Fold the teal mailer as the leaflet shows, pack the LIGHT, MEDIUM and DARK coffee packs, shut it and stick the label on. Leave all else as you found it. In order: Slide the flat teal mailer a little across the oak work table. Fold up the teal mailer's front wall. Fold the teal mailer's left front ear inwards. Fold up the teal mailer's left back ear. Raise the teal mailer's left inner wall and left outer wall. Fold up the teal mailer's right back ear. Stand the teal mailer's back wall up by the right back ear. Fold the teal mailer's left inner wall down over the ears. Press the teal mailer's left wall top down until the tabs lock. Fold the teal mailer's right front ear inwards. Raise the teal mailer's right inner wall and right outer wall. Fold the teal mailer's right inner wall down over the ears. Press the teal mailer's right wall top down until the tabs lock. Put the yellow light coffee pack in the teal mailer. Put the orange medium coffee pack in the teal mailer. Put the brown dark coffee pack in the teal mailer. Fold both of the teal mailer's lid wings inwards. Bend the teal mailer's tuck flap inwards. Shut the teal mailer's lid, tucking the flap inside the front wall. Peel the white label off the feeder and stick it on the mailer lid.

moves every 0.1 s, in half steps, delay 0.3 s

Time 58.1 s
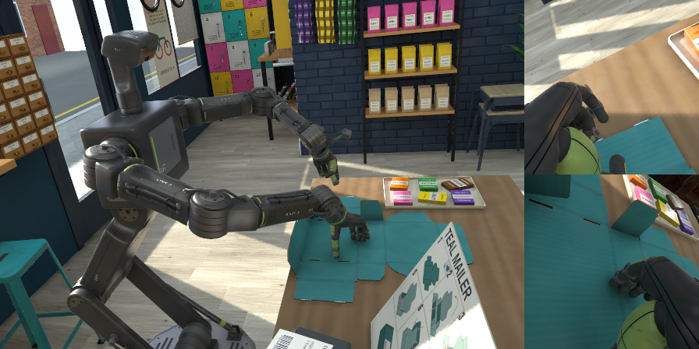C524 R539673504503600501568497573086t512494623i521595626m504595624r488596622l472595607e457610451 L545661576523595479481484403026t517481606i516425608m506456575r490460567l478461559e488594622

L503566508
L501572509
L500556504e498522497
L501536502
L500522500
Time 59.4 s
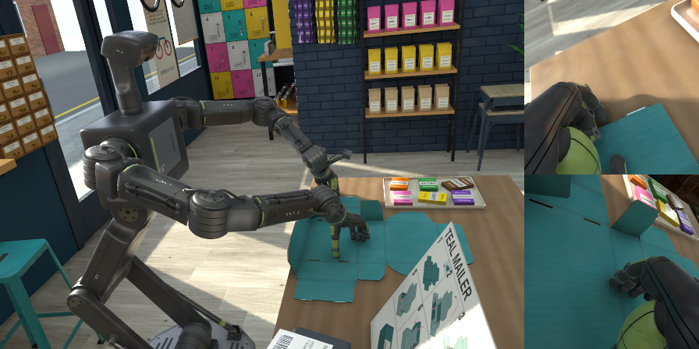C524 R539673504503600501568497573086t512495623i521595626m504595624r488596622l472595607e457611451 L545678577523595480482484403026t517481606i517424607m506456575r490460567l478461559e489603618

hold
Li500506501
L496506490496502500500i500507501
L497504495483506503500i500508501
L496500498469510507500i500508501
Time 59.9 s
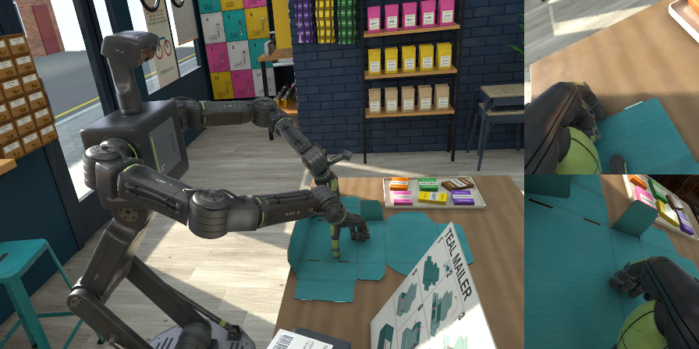C524 R539673504503600501568497573086t512494623i521595626m504595624r488596622l472595607e457611451 L545678575523595480482484403028t517481606i516421607m506456575r490460567l478461559e489603618

L495498496462512507500
L494498494462512507500i500507500e479496553
L495496492467510507500i500507500
L495494489473508505500
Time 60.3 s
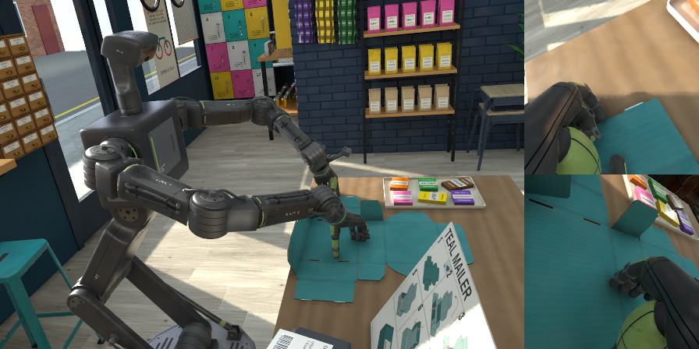C524 R539673504503600501568497573086t512494623i521595626m504595624r488596622l472595607e457611451 L545677576520592467478471407027t517481606i516423608m506456575r490460567l478461559e486602627

L496492486482506504500
L495488484
L496482482494502501500
L496478482i501508498
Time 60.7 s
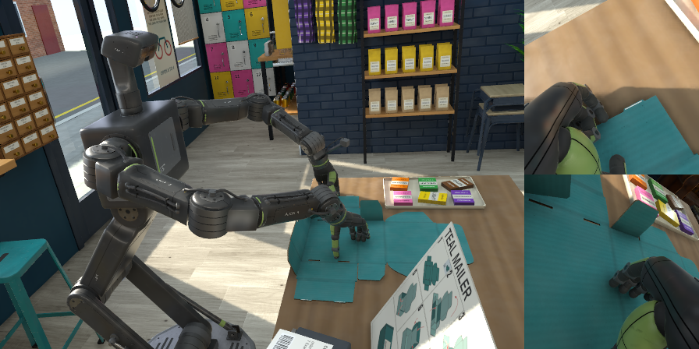C524 R539673504503600501568497573086t511494623i521595626m504595624r488596622l472595607e457611451 L544675576516585449475454415026t517481606i516424608m506456575r490460567l478461559e483601633

L494472480496502500500
L494468475i501508498
L494460471
L490454466
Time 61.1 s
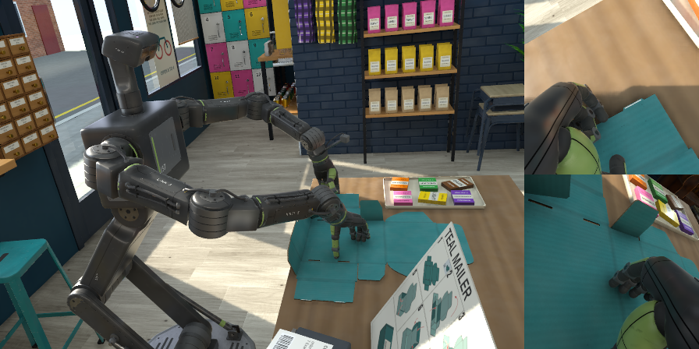C524 R539673504503600501568497573086t511494623i521595626m504595624r488596622l472595607e457611450 L544672576515583446475450417027t517481606i516424609m506456575r490460567l478461559e482600635

L491448459
L490446454
L488448451i500501500e512476478
L488452446e515472472
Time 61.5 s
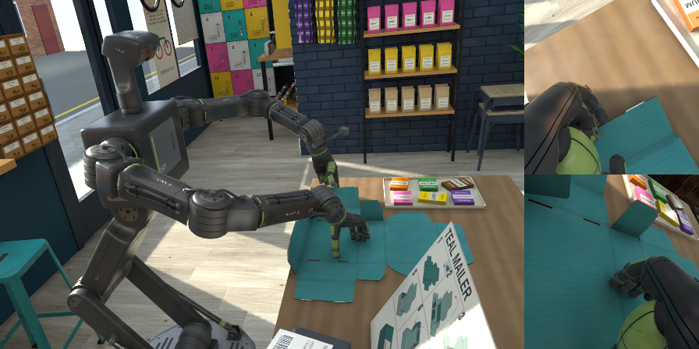C524 R539673504503600501568497573086t511494623i521595626m504595624r488596622l472595607e457611451 L543664572515582445474450418024t517481606i517428607m506456575r490460567l478461559e482597635

L486458443502500499500i499498500
L485462439504498500500i499498501
L486466436507498500500i499498501
L485474434511498498500i499498501r500500499
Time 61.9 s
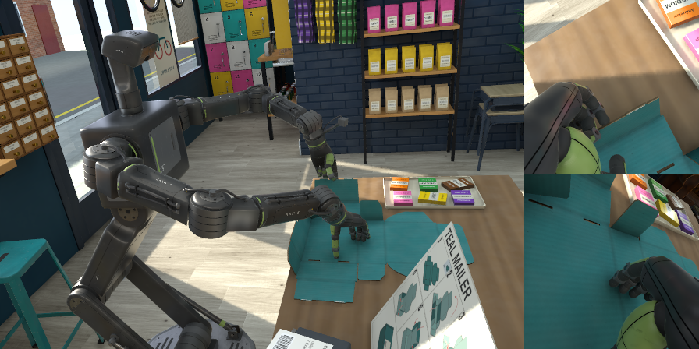C524 R539673504503600501568497573086t512494623i521595626m504595624r488596622l472595607e457611451 L541652562514582445474449418024t517481606i517429607m506456575r490460567l478461559e486592628

L484482432512496497500
L484490430515496498500
L484498430515496498500i499499500
L484502430512496497500e509492416
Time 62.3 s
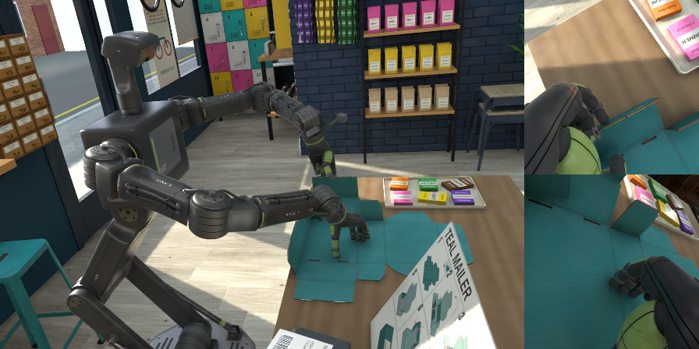C524 R539673504503600501568497573086t512494623i521595626m504595624r488596622l472595607e457611451 L538646550515585449475454415025t517481606i516426607m506456575r490460566l478461559e489589619

L484510432511498498500e503494422
L486516436508498497500
L484526441
L488524451i499500501
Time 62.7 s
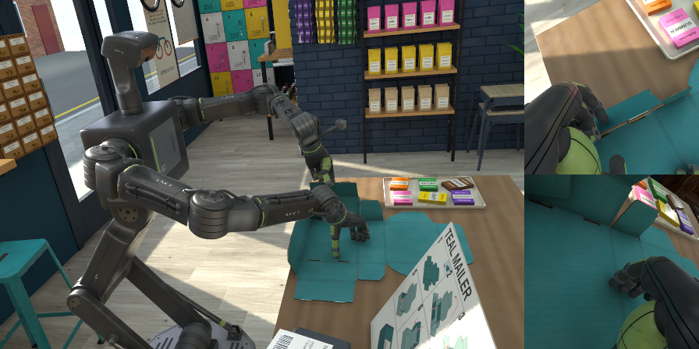C524 R539673504503600501568497573086t512494623i521595626m504595624r488596622l472595607e457610451 L535646536518589459477464410026t517481606i516425607m506456575r490460566l478461559e492588602

L501496497
L513464546
L519456580
L519468587e499480578
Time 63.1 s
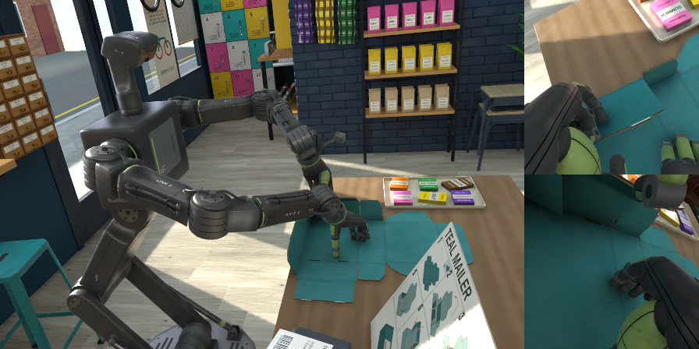C524 R539673504503600501568497573086t512494623i521595626m504595624r488596622l472595607e457611451 L532650524520591463478467408026t517481606i516424608m506456575r490460566l478461559e492590588

L523480589i500500499e496484576
L525482588501500502500e489486577
L520472584e487484570
L517456572
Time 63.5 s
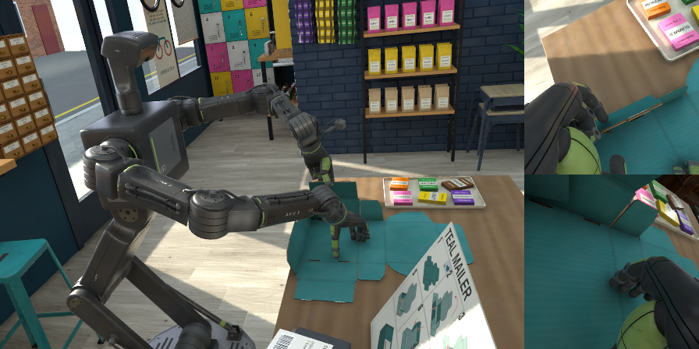C524 R539673503503600501568497573086t512495623i521595626m504596624r488596622l472595607e457610451 L535643537520591463477467408026t517481606i516425608m506456575r490460566l478461559e492586601

L510468543
L504488514
hold
hold
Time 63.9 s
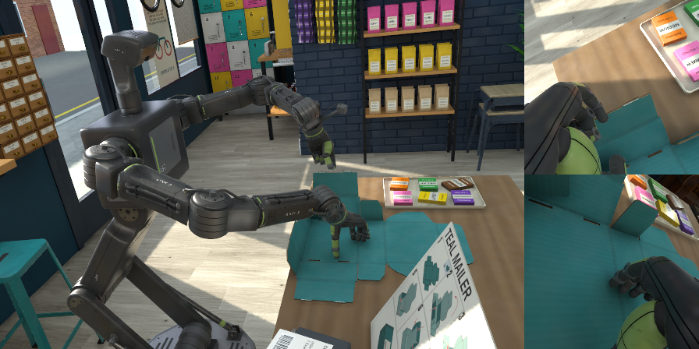C524 R539673504503600501568497573086t512494623i521595626m504595624r488596622l472595607e457610451 L540636557519591463477467408026t517481606i516424607m506456575r490460566l478461559e489582618

hold
Lt500502504i500497506m500500504r500500501
Lt501509513i500488515m499499520r500502512l501502505
Lt500519517i501477516m498472543r498488541l501499526
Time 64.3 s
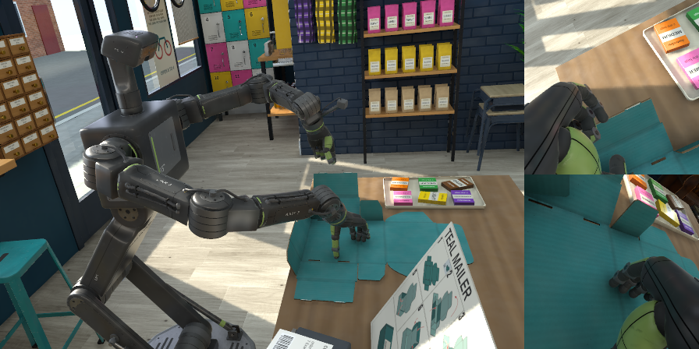C524 R539673504503600501568497573086t512494623i521595626m504595624r488596622l472595607e457610451 L540635557519591463477467408026t517481606i516424607m506456575r490460566l478461559e489582618

Lt499527513i503475510m498446545r497454554l497476546
Lt498522505i505484503m499447530r496436542l493446542
Lt499512500m500465508r499444517l492436518
Lt499505499i502499500m500482500r501472501l494455497
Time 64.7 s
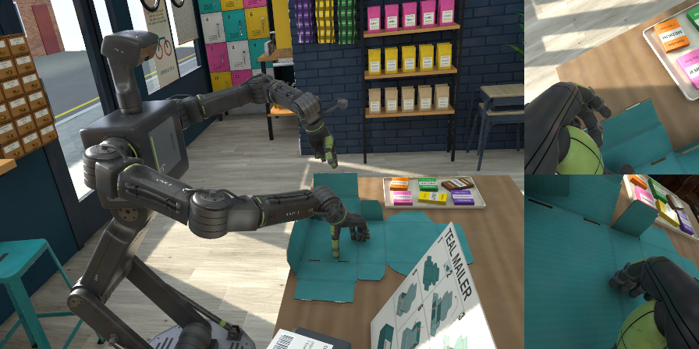C524 R539673504503600501568497573086t512494623i521595626m504595624r488596622l472595607e457610451 L540635557519591463478467408054t517494621i516406624m505446608r489459593l480464575e489582618

Lr501489498l500485495
Lt499500500i500502501m500499500r500498499l501496498
R489508493 L491496482t500488501i500511501m500511500r500510499l502509504
R488466489 L480492456t500489501i500511501l500509504
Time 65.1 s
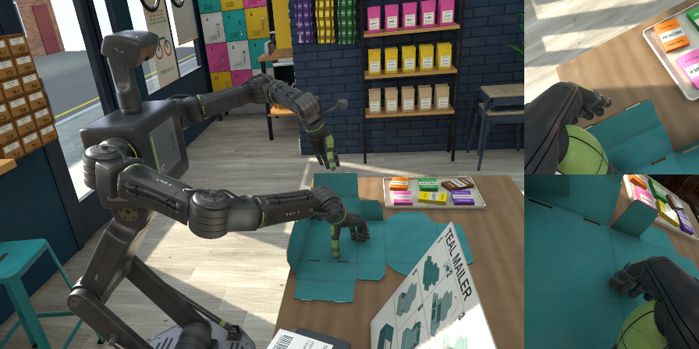C524 R539673504503600501568497573086t512494623i521595626m504595624r488596622l472595607e457610451 L540635557519591463477467408096t515512623i521395624m504397626r488396623l471399604e489582618

R490430485 L474490443502510499500t500486501i500512500m500512500r500511500l500509504
R496410486t500502500m500499500r500499500l500499501 L474490448504524495500t500489500i500510500m500512500r500512500l500508502
R493424488503508501500t500513500i500489500m500488500r500488500l500488502 L480496461506532494500t500488500i500511500m500512500r500512500l500515501
R495444489504520500500l500489502 L487502472508536495500t500488500i501511500m500512500r500512500
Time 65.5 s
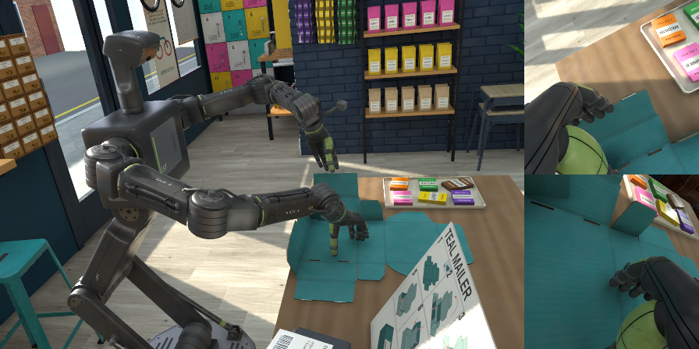C524 R538669502501600501568498573084t515498624i521595626m504597625r488596622l472595607e457609449 L538635551519591463477467408081t515502624i521406626m504405625r488404622l472406607e490581615

R500466486506530501500t500512500i500490500m500488500r500488500l500488501 L493508481508536495500t500489500i501511500m500506500r500511500l500505500e500494493
R501482483508536502500t500511500i500490500m500488500r500488500l500494500e488480481 L496508482508536495500t500497500i500505500m500505500r500505500l500501500
R501492483509538499500t500503500i500499500m500499500r500495500l500499500e489484483 L498508482508536495500t500498500i500504500m500504500r500504500
R501498483509538499500t501514498i500493499m500497499r500496500l500499500e492488486 L496508482507536496500t500501500m500501500
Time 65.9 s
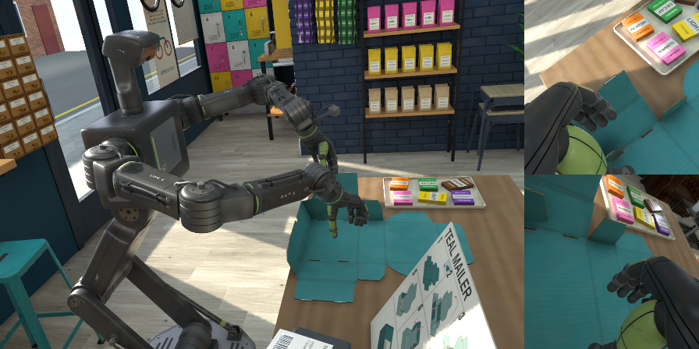C524 R537655499502600503575497566063t515509624i521585626m504587626r488586622l472585609e455601443 L534635543513592464454473415054t515488625i521419626m504420626r488418622l472421609e491581610

R501502483508536502500t500503500i500495500m500495500r500497500l500497500 L494510483507536496500t500494499i500505499m500502499
R501502483508536502500i500495500m500495500 L495508484507536493500t500499500i500501500
R500500486507538500500i500498500m500495500 L497508483507536493500t500495500i500502500m500502500
R499502484507538500500t500510499i500495499m500499499 L497510483507536496500t500501500i500498500m500500501
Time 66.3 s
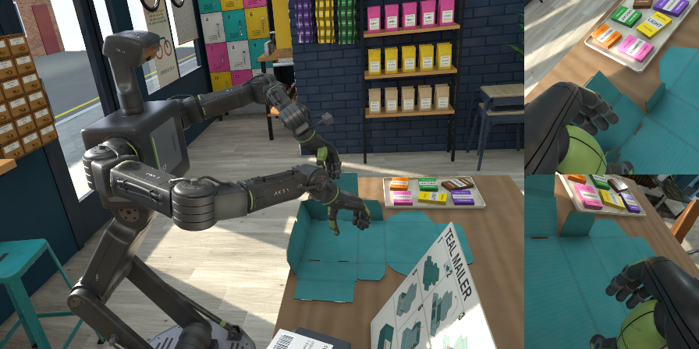C524 R538654496503600509590494543046t516519624i521579625m504581625r488579622l472581609e452598439 L534637539507594466432480429047t515485625i521424626m504423626r488423622l472421609e491580610

R501502483509538499500t499500500i500499500m500498500 L497508483507536496500
R501504483509538499500t500499500m500499500 L497508483508536495500t500501500i500498500m500499500
R500504486507536500500 L497508483508534495500t500501500r500499500e501498497
R500502486508536502500t500497500i500501500 L496508482508534495500i500499500
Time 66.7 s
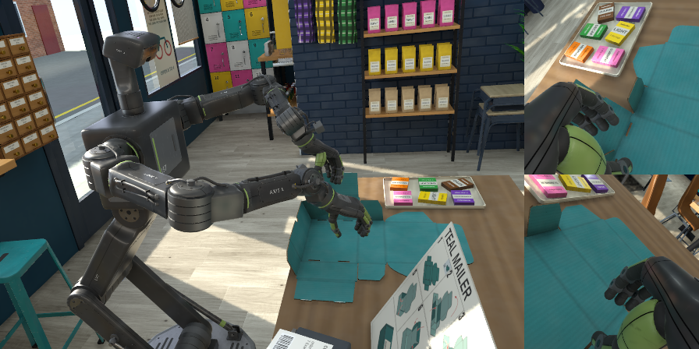C524 R539655492505599514598492516037t515523624i521573625m504576625r488576622l472578609e450597437 L533640536502596471415486449042t515482624i521426625m504424626r488424622l472421609e491581610

R500502486510538501500 L496506482507536493500
R499504484509538499500 L494510483507536496500i500499500l500499500
R499502484507536500500 L495508484507536496500
R499502484508536502500 L497508483506536494500
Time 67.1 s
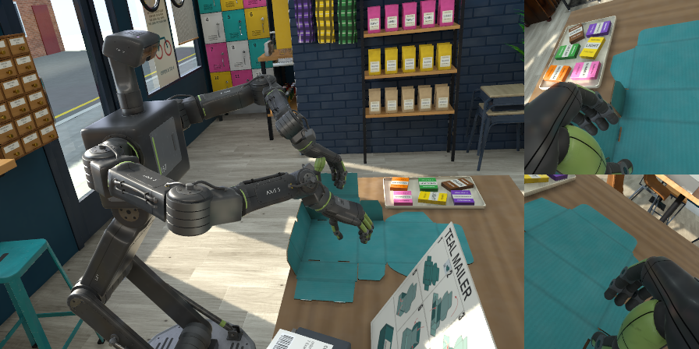C524 R540656488510598519599493488041t515519624i521575625m504575625r488576622l472578609e450599436 L533642532499597477404493473044t515483624i521424625m504424625r488423622l472421609e491581610

R500502486507538500500 L496508482507536493500
R500502486507538500500e509504511 L496508482508536495500t500501500m500499500e501500494
R500502486507536500500 L494508483507536496500e501500494
R502502485507536500500 L495508484507536496500e501502494
